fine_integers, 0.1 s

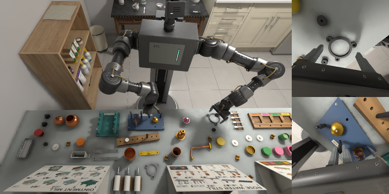R 405 -67 96, 0 0 -100, 93 -38 0, 13. L 344 433 45, 0 0 -100, -80 -60 0, 104. Base. Camera 911 -43 1090, -54 -6 -84, -12 99 1
40519,-6730,9621,26070,17506,10,1276,34405,43311,4451,-28107,13992,19,10351,0,0,0

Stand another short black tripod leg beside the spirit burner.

40435,-6737,8709,26071,17506,9,0,34414,43304,4450,-28107,13993,21,10351,4,1,3
